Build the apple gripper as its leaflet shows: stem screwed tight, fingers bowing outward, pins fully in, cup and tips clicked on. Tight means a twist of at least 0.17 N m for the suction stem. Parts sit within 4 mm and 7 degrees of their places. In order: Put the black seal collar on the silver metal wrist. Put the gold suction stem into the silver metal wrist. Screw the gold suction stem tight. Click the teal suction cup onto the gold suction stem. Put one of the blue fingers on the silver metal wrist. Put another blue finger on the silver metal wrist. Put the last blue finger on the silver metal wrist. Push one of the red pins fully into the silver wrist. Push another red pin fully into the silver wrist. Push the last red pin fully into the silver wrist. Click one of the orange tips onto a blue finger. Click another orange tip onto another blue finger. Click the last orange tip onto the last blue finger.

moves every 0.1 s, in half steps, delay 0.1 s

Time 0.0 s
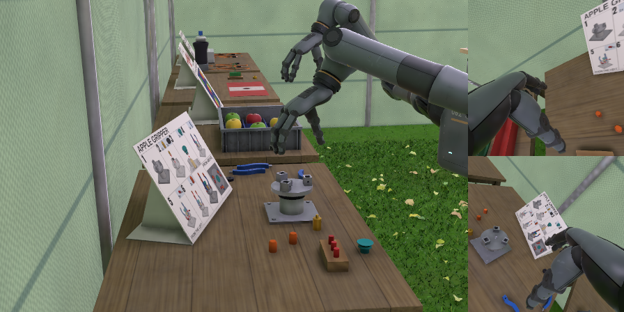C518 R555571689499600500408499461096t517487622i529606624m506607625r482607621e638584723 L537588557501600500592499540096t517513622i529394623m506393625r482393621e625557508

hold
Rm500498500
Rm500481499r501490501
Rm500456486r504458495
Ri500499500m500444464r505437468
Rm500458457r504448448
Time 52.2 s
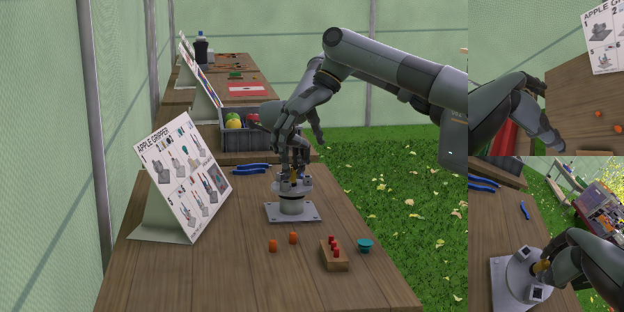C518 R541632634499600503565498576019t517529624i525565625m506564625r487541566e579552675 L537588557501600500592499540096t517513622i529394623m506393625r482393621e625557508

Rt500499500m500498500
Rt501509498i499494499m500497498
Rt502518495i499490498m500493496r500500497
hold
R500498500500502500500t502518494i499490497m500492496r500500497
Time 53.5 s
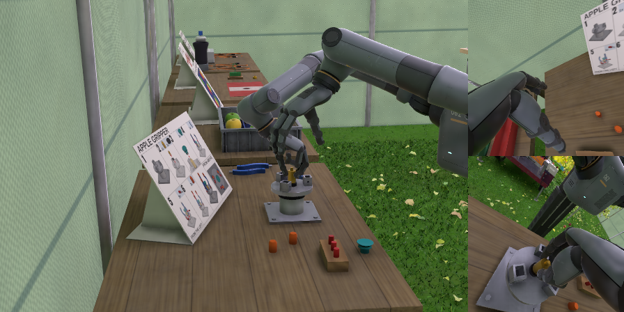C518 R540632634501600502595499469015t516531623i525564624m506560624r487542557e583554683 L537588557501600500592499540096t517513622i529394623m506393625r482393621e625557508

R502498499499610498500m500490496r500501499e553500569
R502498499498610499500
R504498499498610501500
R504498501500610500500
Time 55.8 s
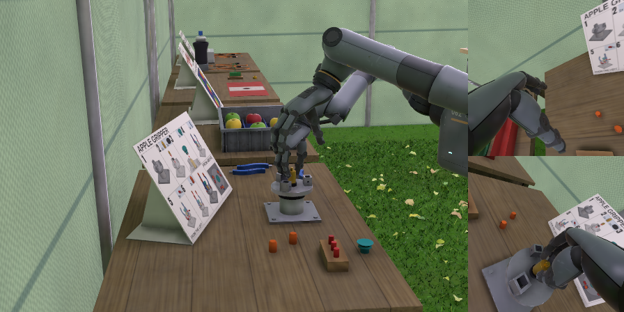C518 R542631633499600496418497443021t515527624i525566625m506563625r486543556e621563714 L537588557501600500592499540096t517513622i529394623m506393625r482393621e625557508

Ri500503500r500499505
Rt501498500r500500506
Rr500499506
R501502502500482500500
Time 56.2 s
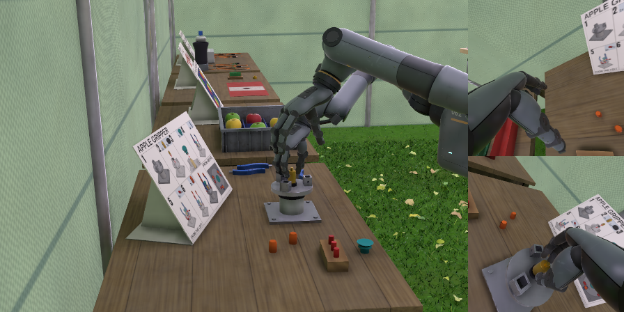C518 R542631632499600496418497442030t516523623i526570625m506569625r487542562e621563714 L537588557501600500592499540096t517513622i529394623m506393625r482393621e625557508

R501502502502454499500t500501500r500499503
R500500500502434499500
R499498498500426500500r500500501
R499498498500422500500
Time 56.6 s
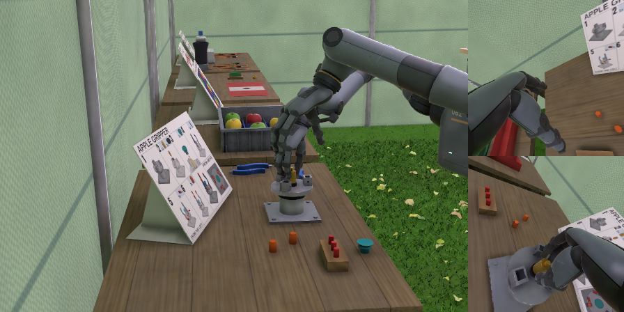C518 R541631633500600497443497418029t517524624i526570625m506570625r487541566e618562713 L537588557501600500592499540096t517513622i529394623m506393625r482393621e625557508

R499498498500416500500
R499498498499408498500
R499500498499402498500e417468445
R499500496500396500500
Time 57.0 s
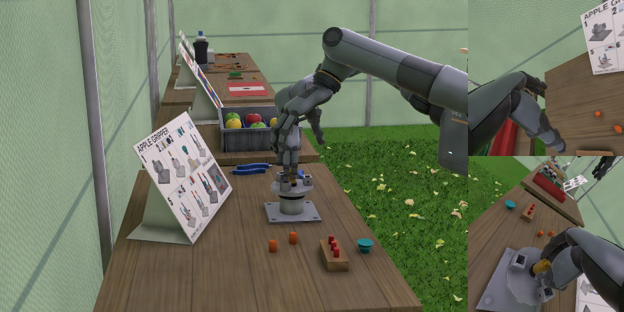C518 R541632634501600498502498400029t517524624i526570625m506570625r487541566e604557705 L537588557501600500592499540096t517513622i529394623m506393625r482393621e625557508

R499498498502390499500
R502500499501386498500e416486417
R502502499502388499500
R502502499502390499500
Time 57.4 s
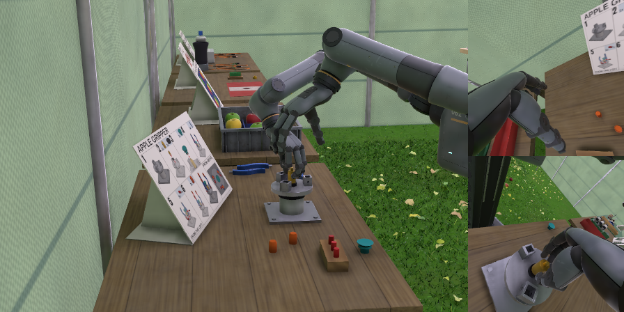C518 R541632634502600499573498432029t517524624i526570625m506570625r487541566e587554689 L537588557501600500592499540096t517513622i529394623m506393625r482393621e625557508

R502502501504390499500e450498430
R502502501504388501500
R500500500504388501500e475496451
R501500502504388501500
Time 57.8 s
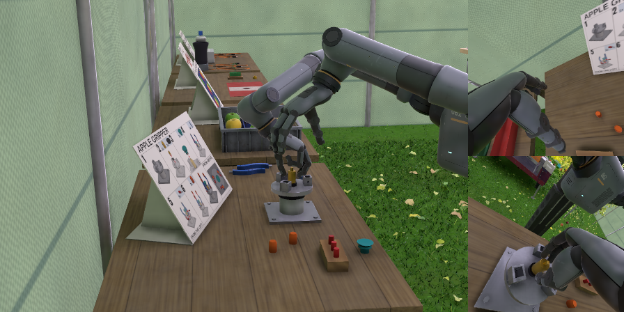C518 R541632634501600501600499497029t517524624i526570625m506570625r487541566e580554680 L537588557501600500592499540096t517513622i529394623m506393625r482393621e625557508

R501500502505396503500e492494479
R501500502503410503500
R501500502502436501500t500505500i500495500m500495500
R501500502502468501500
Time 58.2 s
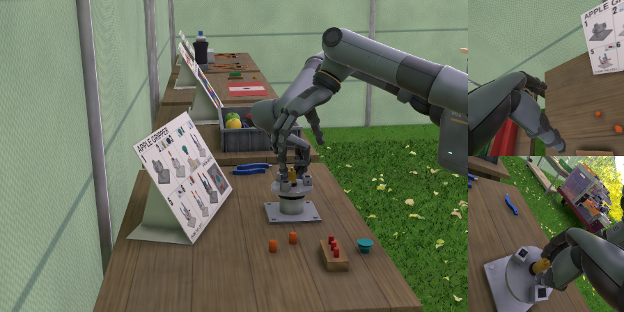C518 R541632634499600502571499571029t517524624i526570625m506570625r487541566e579553675 L537588557501600500592499540096t517513622i529394623m506393625r482393621e625557508

Rt500505500i500495500m500495500
R498500501t500504500i500495500m500495500
Rt500501500i500499500m500495500
Rt500499500m500495500
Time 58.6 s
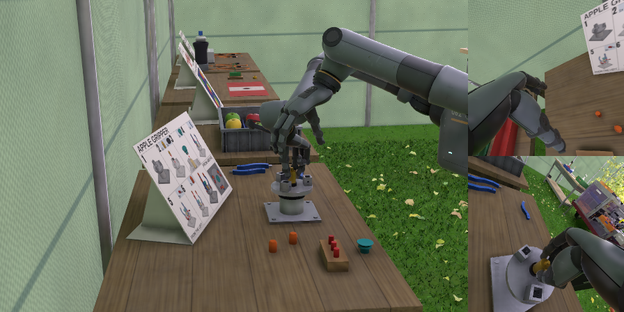C518 R541632634499600503565499576019t516529624i525565625m506563625r487541566e579553675 L537588557501600500592499540096t517513622i529394623m506393625r482393621e625557508

Rt501505499i500496499m500498499
Rt502515496i499491498m500495497r500500498
Rt502520494i499489497m500493496r500500497
hold
R500500500500514500500t503519494i499489496m500492496r500500497e498496494
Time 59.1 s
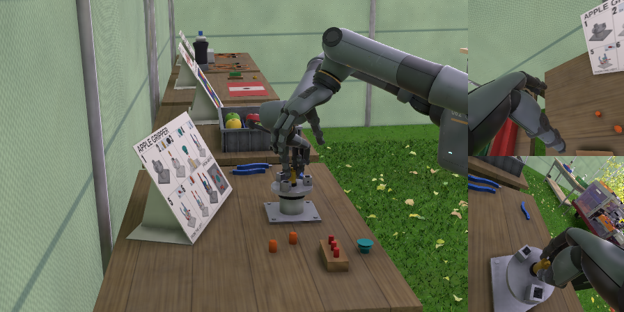C518 R541632634499600503565499576015t516531623i525564625m506561624r487541564e579553675 L537588557501600500592499540096t517513622i529394623m506393625r482393621e625557508

R500500500500542500500r500500497
R500500500499570498500i499489497m500491497
R500500500499592498500t503521493i499488497r500500497e503506510
R500500500500606500500t503523492i499487496m500490496
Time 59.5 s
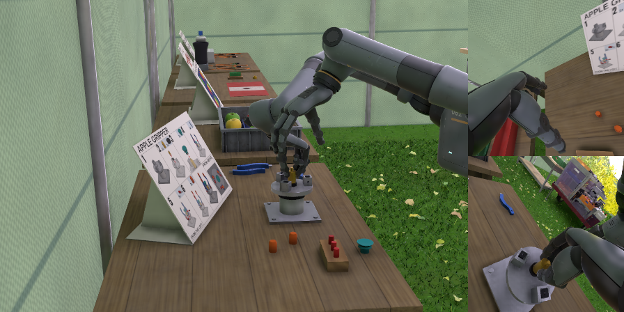C518 R541632634500600503592498538015t516531623i525564625m506561624r487541561e578553675 L537588557501600500592499540096t517513622i529394623m506393625r482393621e625557508

R502500499498610501500t503525491i499486495m500489495r500501497e518502537
R502500501498610501500
R502498499498608499500t504526490r500501498e538500558
R502498499498610499500r500501499
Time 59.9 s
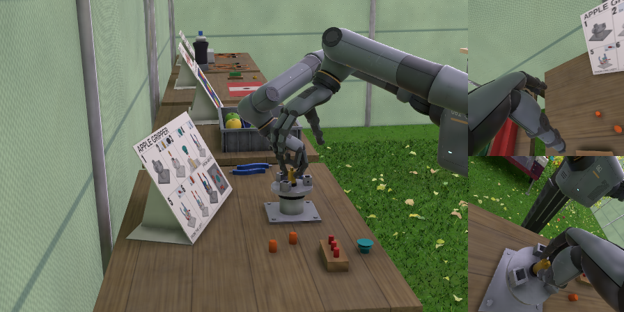C518 R541632634502600502591499459015t516530623i525563625m506560624r487542558e584554685 L537588557501600500592499540096t517513622i529394623m506393625r482393621e625557508

R502498499500612500500e563498572
R502498499500610500500
R502500499498610501500
R502500499498608501500
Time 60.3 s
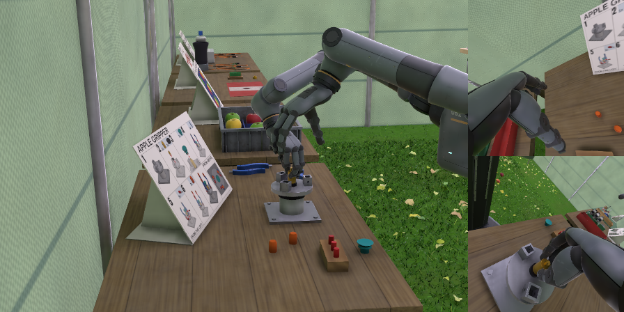C518 R541632634502600500531499405015t516531623i525563625m506561624r486542557e599555701 L537588557501600500592499540096t517513622i529394623m506393625r482393621e625557508

R502500499500602500500
R502500499500596500500
R500500500500586500500
R500500500501578502500
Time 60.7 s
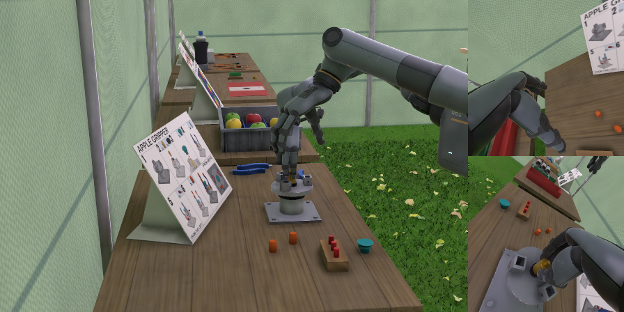C518 R541632634501600497462498408015t516531623i525563625m506561624r486542557e615561712 L537588557501600500592499540096t517513622i529394623m506393625r482393621e625557508

R500500500501576502500e542516518
R499500498501574502500
R499500498499564502500
R499500498499536502500
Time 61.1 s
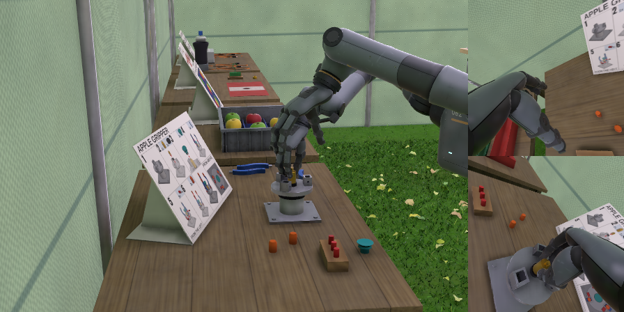C518 R542631633500600496421497438015t516531623i525563625m506561624r486542557e621563714 L537588557501600500592499540096t517513622i529394623m506393625r482393621e625557508

R498500499501512502500
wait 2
Rt503517495i499491497m500493497
Rt501504499i500498499m500498499
Rt500499500i500501500m500501500
Rt500499500i500502500m500501500
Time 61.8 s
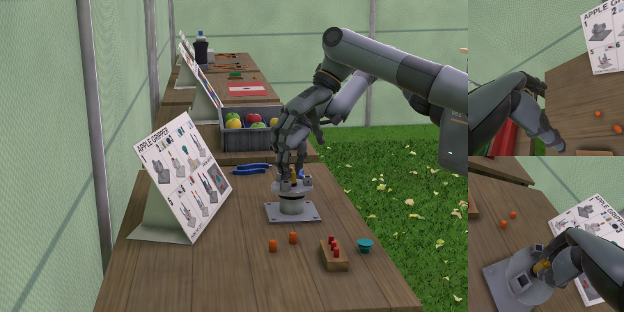C518 R542631633499600495418496443017t516529623i525564625m506561624r486542557e622563715 L537588557501600500592499540096t517513622i529394623m506393625r482393621e625557508

Rt500499500i500502500m500502500
R500500500t500499500i500503500m500503500
Rt501496500i500505500m500507500r500499502
Rt501496500i500504500r500499505
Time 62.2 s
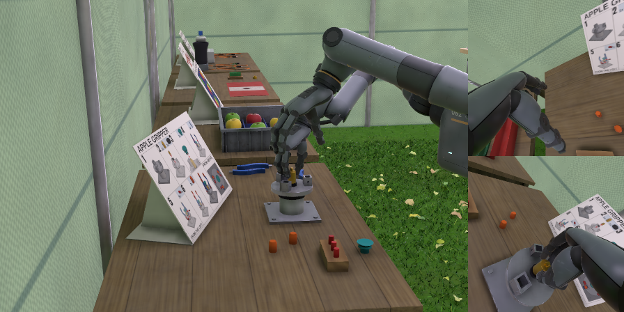C518 R542631633499600496418496443024t515526624i525567625m506565624r487542557e622563714 L537588557501600500592499540096t517513622i529394623m506393625r482393621e625557508

Rr500498506
R500500500t501499500r500499506
R500500500500492500500r500499505
R500500500502464499500
